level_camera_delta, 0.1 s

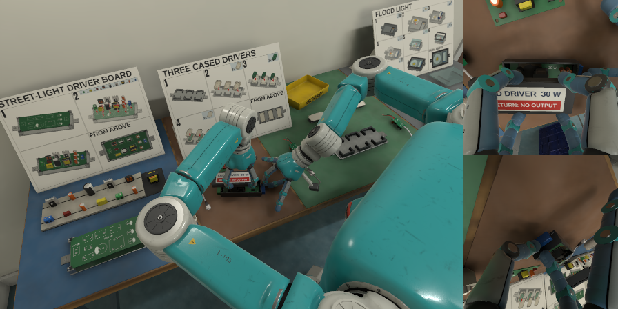R 74 685 516, -64 76 -6, -75 -65 -11, 4, tips 0 -10 123, 94 0 111, 0 7 122, -93 0 111. L -9 636 506, 0 100 1, 71 0 70, 62, tips 0 37 122, 38 0 123, 0 -38 123, -39 0 123. Base. Camera 713, -4 73 68, 100 5 0

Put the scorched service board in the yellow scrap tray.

R495477499501502491527t500487500i503500497m500515501r497500497 L455487484500500500485t500466484i453500473m500547473r547500474 B500500500
